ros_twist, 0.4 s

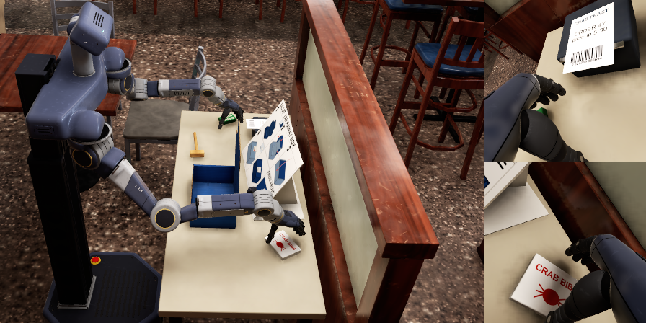R 696 -212 54, 0 0 -100, 87 50 0, 96, tips 15 -11 123, 21 105 124, 4 105 125, -12 105 122, -28 103 103. L 525 469 53, 0 0 -100, -84 -54 0, 96, tips 15 9 124, 21 -102 125, 4 -102 125, -12 -103 122, -28 -100 105. Base. Camera 433 -1498 1362, 6 79 -61, 100 -3 7

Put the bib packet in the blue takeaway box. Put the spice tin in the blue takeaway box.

right_twist: {linear: {x: 0.003, y: 0.000, z: -0.011}, angular: {x: 0.00, y: 0.00, z: 0.00}}
right_gripper: {position: 0.096}
right_thumb: {thumb_x: 0.000, thumb_y: 0.000, thumb_z: 0.000}
right_index: {index_x: 0.000, index_y: 0.000, index_z: 0.000}
right_middle: {middle_x: 0.000, middle_y: 0.000, middle_z: 0.000}
right_ring: {ring_x: 0.000, ring_y: 0.000, ring_z: 0.000}
right_little: {little_x: 0.000, little_y: 0.000, little_z: 0.000}
left_twist: {linear: {x: -0.003, y: 0.018, z: 0.000}, angular: {x: 0.00, y: 0.00, z: 0.00}}
left_gripper: {position: 0.096}
left_thumb: {thumb_x: 0.000, thumb_y: 0.000, thumb_z: 0.000}
left_index: {index_x: 0.000, index_y: 0.000, index_z: 0.000}
left_middle: {middle_x: 0.000, middle_y: 0.000, middle_z: 0.000}
left_ring: {ring_x: 0.000, ring_y: 0.000, ring_z: 0.000}
left_little: {little_x: 0.000, little_y: 0.000, little_z: 0.000}
cmd_vel: {linear: {x: 0.000, y: 0.000}, angular: {z: 0.000}}
